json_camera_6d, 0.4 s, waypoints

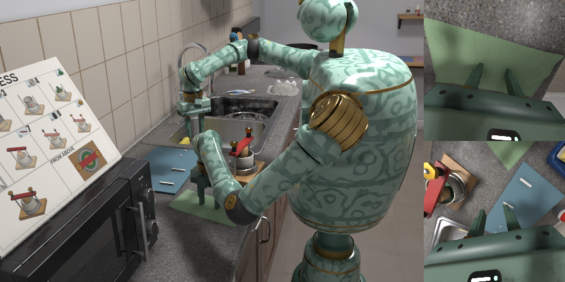R -59 -32 1464, 4 92 39, -89 21 -40, 38. L -7 202 1336, 3 92 38, 86 17 -48, 48. Base. Camera 726, -4 -92 -39
{"right": {"position": [-0.059, -0.032, 1.464], "rotation": [0.445, 0.332, -0.831, -0.895, 0.206, -0.397], "gripper": 0.038}, "left": {"position": [-0.007, 0.202, 1.336], "rotation": [0.509, -0.343, 0.790, 0.860, 0.169, -0.481], "gripper": 0.048}, "base": [0.000, 0.000, 0.000]}

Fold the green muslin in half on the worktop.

{"right": {"position": [-0.059, -0.032, 1.463], "rotation": [0.445, 0.332, -0.832, -0.895, 0.206, -0.397], "gripper": 0.038}, "left": {"position": [-0.007, 0.210, 1.340], "rotation": [0.509, -0.343, 0.789, 0.860, 0.169, -0.481], "gripper": 0.048}, "base": [0.000, 0.000, 0.000]}
